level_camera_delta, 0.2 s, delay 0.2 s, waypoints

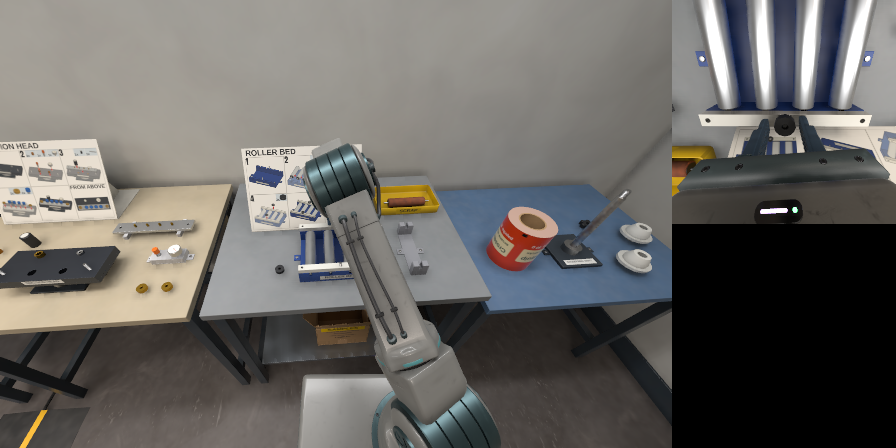R 2 639 648, 0 100 1, -99 0 -16, 42. Base. Camera 726, 0 71 70, 100 0 0

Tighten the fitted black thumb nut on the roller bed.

R499500499500424500502 B500500500
